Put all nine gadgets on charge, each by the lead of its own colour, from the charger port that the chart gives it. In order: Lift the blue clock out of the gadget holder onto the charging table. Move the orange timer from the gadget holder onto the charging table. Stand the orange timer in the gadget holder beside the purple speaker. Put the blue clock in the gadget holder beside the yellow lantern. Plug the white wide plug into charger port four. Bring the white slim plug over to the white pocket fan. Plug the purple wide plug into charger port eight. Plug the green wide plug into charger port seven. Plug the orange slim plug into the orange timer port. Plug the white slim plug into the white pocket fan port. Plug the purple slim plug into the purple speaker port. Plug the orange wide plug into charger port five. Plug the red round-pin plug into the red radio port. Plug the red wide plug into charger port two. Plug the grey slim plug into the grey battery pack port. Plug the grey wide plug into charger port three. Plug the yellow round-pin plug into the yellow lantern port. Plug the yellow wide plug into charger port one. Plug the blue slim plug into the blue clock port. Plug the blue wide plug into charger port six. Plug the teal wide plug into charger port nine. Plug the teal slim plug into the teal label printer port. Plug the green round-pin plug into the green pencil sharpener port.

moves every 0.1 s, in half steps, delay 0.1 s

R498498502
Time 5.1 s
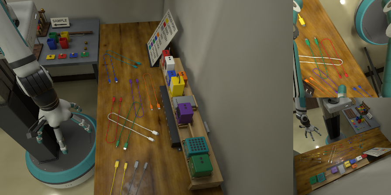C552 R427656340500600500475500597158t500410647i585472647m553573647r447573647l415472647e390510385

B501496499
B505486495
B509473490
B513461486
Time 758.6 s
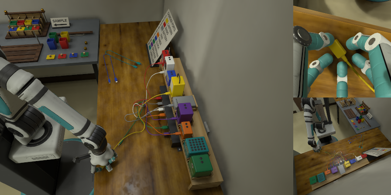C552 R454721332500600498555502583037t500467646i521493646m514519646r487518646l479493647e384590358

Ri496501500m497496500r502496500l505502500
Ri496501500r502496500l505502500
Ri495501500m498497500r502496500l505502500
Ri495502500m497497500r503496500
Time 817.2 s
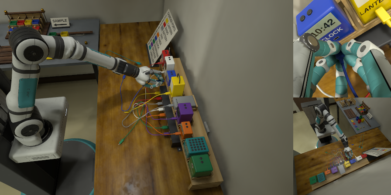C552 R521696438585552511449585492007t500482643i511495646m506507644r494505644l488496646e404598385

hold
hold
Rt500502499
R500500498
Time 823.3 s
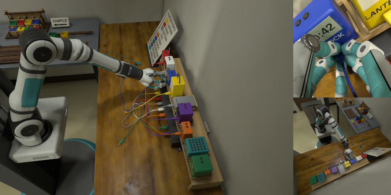C552 R526699439586550512450587494005t500484643i510496646m505506643r495504644l488497645e409601387

R496498498
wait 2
R500498498
R502498498t500507496i477508483m489486488r513486486l520505487
Rt500502499i492503495m496495496r505495496l507502496
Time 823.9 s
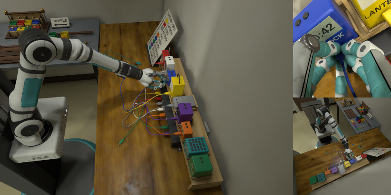C552 R525699439586550512450587494005t500484643i511496646m505506644r495505644l488497645e409601387

Rt500499500i500499500m500501500r500501500l500499500
R496496498
R494490498i499500499m499499499r501499499l501500499
R492480498i499501499m499499499r501499499l501501499
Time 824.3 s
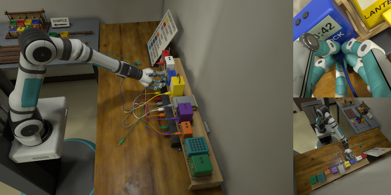C552 R525699439586550512450586494009t500482643i513495647m507508645r493507645l486496646e408601387

R490472496t500499500i500500499m500500499r500500499l500500499
R484462496t500496500i503499499m502503499r498503499l496499499
R480454495t500490502i511497500m507510501r493510500l488496500
R486466498t500490502i513497500m509514501r490513499l487495500
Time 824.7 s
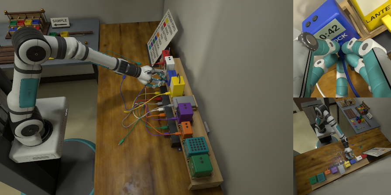C552 R522691439586550512450587494019t500478644i516494646m509512644r490512645l483495645e403598384

Rt500493502m508512501r492513500l492497501
Rm504506501r496507501
Rt500500501r500502502
Rt500501501i500500501
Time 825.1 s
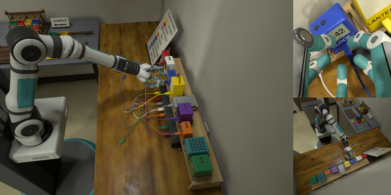C552 R522690439586550512450586494040t500471646i526492646m516522646r484523647l474492646e403597383

Rt500502501
R494498498
R472498493
R442496491
R408496486
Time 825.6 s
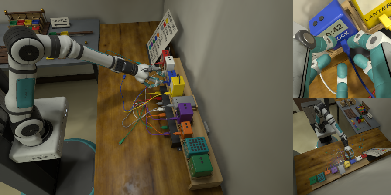C552 R513690438586550512450587494039t500473647i525492647m516522646r484522647l474492646e399596381

R390498483500502500500
R402498486
R430500488500500500500
R464500493
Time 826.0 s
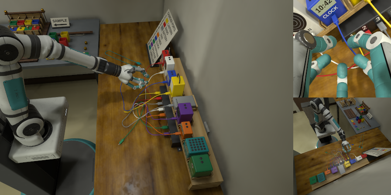C552 R496690435586550512451587494039t500473647i525492647m516522646r484522647l474492646e387591375

hold
hold
hold
B500501500
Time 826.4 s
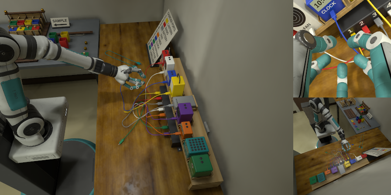C552 R494690435586550511450587494039t500473647i525492647m516522646r484522647l474492646e386591375

R498498498 B500508500
B500522500
B501537500
B501547501
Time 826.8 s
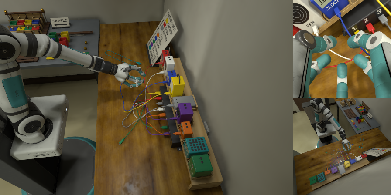C552 R493690443586550512450587495039t500473647i525492647m516522646r484522647l474492646e385591383

B501550501
B501547500
B500539500
B500526500
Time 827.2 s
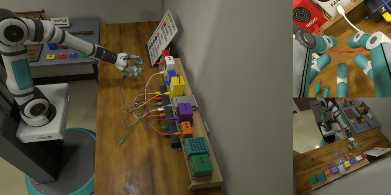C552 R491690465586550511450587494039t500473647i525492647m516522646r484522647l474492646e383591403

B500511500
hold
hold
hold
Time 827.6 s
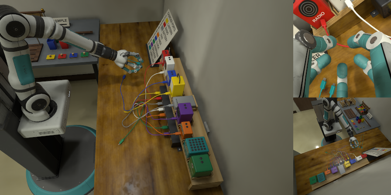C552 R491690466586550512450587494039t500473647i525492647m516522646r484522647l474492646e382591406

hold
hold
hold
hold
R484502502506504502500t500496500i504499500m502503501r498503500l496499501
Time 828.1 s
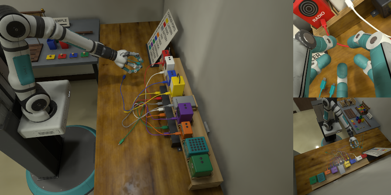C552 R491690467586550512450587494039t500473647i525492647m516522646r484522647l474492646e382591406

R470504503514512502500t500493500i507498500m504505501r496505500l493498501
R470504503530524505500
R478504503546536509500m502503500
R482502504554542511500
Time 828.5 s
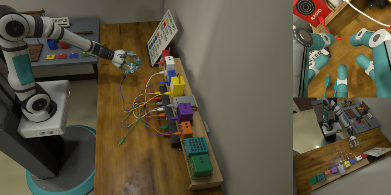C552 R485692468585551509448584515050t500467647i531490647m520527647r481526647l469490647e381591406

R484500502554544511500
R486500502552544509500
R488502502552546509500
R488502502552546509500
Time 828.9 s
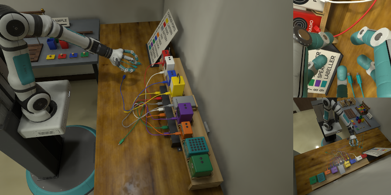C552 R482692469583556501458560568052t500466647i532490647m520527647r480527647l468490647e381591407

R488502500550546507500
R490500500550548507500
R490500502550548507500
R490500502548550507500
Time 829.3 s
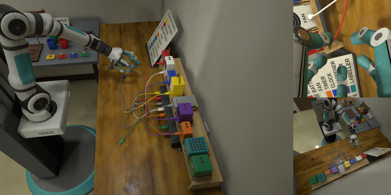C552 R480693469579561495482531593052t500466647i532490647m520527647r480527647l468490647e381591409

R490500502546550505500
R490502500546550505500
R492502500546552505500
R492500500544552505500
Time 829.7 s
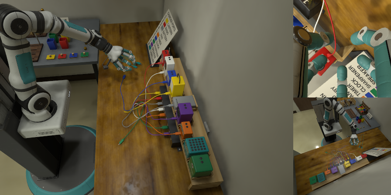C552 R477694469573567489519496598052t500466647i532490647m520527647r480527647l468490647e382592410

R492500502544552505500
R492500500544554503500
R492502500542556503500
R492502500540556505500
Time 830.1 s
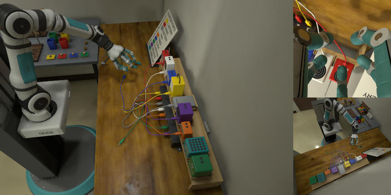C552 R475695470565574484556467576052t500466647i532490647m520527647r480527647l468490647e383592412

R492500500540556505500
R492500500538556503500
R492502500536558503500
R492502500536558505500
